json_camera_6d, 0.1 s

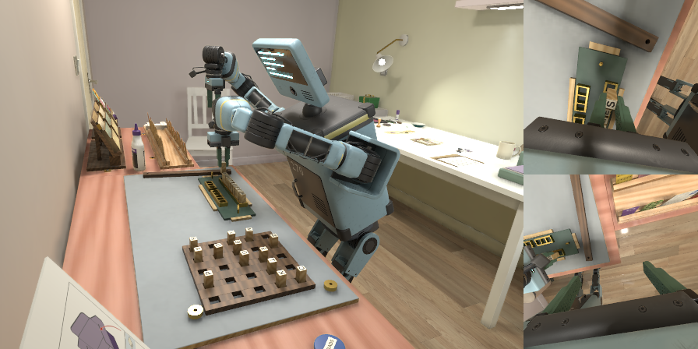R -202 -284 1470, -4 94 35, -39 -34 86, 110. L -147 -43 1337, -4 94 35, 92 -10 37, 16. Base. Camera 1509, 4 -94 -35
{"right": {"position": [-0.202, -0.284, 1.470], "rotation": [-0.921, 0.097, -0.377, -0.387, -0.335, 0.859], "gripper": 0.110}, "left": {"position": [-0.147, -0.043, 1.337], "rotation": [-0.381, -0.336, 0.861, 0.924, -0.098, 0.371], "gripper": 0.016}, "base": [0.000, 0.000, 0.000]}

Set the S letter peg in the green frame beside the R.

{"right": {"position": [-0.202, -0.284, 1.471], "rotation": [-0.921, 0.097, -0.377, -0.387, -0.335, 0.859], "gripper": 0.110}, "left": {"position": [-0.148, -0.030, 1.341], "rotation": [-0.383, -0.335, 0.861, 0.923, -0.098, 0.372], "gripper": 0.000}, "base": [0.000, 0.000, 0.000]}
